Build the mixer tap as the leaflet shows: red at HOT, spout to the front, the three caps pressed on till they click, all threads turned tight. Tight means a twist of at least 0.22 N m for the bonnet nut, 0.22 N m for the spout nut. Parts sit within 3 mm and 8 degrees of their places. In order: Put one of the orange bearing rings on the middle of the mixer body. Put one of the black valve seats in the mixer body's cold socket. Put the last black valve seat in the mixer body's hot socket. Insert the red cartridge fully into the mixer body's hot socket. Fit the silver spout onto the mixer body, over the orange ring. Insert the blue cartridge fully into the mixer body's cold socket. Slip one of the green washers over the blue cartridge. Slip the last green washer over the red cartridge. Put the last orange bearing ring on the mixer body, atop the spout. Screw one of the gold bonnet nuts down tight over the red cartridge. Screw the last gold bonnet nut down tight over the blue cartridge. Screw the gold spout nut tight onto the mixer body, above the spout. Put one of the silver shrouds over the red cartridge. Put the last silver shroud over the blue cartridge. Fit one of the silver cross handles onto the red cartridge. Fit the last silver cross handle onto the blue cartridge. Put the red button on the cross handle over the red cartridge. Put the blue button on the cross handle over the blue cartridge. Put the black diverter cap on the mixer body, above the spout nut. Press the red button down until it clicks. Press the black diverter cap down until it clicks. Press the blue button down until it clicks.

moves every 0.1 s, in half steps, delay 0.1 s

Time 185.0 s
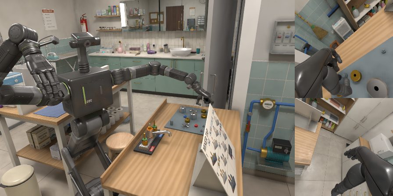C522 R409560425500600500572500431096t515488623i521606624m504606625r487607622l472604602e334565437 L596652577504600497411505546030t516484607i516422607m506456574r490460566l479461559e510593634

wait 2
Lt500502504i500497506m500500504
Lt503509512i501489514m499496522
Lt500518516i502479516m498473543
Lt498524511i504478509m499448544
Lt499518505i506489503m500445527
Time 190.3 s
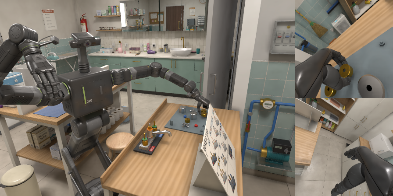C522 R409560425500600500572500431096t515488623i521606624m504606625r487607622l472604602e334565437 L595660576505600498408505539034t515477624i524428625m507428625r490460559l479460554e511594633

L434440446500476500500t501484496i499509499m499508498r500499497l500499498
L413464427500476500500t501482495i498510498m499509497l500499498
L405476420500474500500t501480495e506490494
L402478417500474500500r499499499l500499499e516486479
L402478417500474500500e523484467
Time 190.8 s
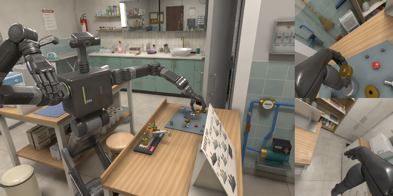C522 R409560425500600500572500431096t515488623i521606624m504606625r487607622l472604602e334565437 L575652559506600499402506519034t515477624i523428625m506429625r490459557l478459551e510592634

L401480418501474503500e528486456
L401478418499474502500t502481495r500498499e531484442
L403478419499476502500e534478428
L401480418500476500500
L401480418502474501500
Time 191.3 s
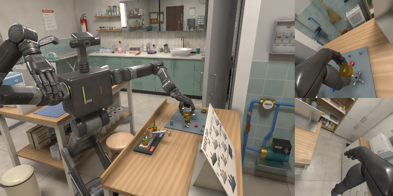C522 R409560425500600500572500431096t515488623i521606624m504606625r487607622l472604602e334565437 L552648540506600500400506499034t515477624i523428625m506429625r490457556l478458551e517588621

L401478418501474503500
L403480419501474503500e528472382
L403480419499476502500
L403480419500476500500
L403478419500474500500e500472362
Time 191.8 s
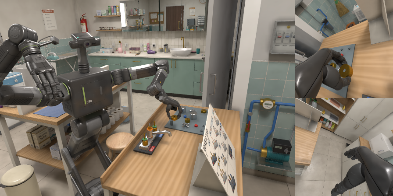C522 R409560424500600500572500431096t515488623i521606624m504606625r487607622l472604602e334565437 L531644523506600501402506481034t515477624i523428625m506429625r490457556l478458551e524583593

L403480419501474503500e485452358
L403478419499474502500e465430356
L402478421500476500500e447420359
L402476421500476500500e429416363
L403478424500474500500e415422371
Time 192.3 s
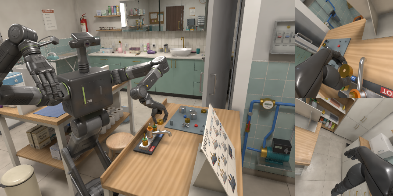C522 R409560424500600500572500431096t515488623i521606624m504606625r487607622l472604602e334565437 L508639504505600503408506461034t515477624i523428625m506429625r490457556l478458551e515568559

L403482424499474502500e412444383
L416500434499476502500e427484398
L436532450499480502500e450522418
L463552472499486502500
L484556488499492502500
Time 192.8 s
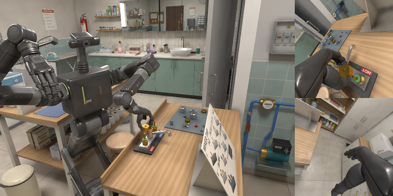C522 R408560424500600500572500431096t515488623i521606624m504606625r487607622l472604602e334565437 L491643489505600503417506445034t515477624i523428625m506429625r490457556l478458551e500565537

L495538497
L499518502t500481495
hold
hold
hold
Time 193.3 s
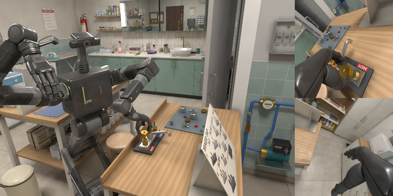C522 R409560424500600500572500431096t515488623i521606624m504606625r487607622l472604602e334565437 L490648489504600503417505444033t514477624i523428625m506429625r490457556l478458551e500568535

hold
hold
L501498505
L503498506
hold
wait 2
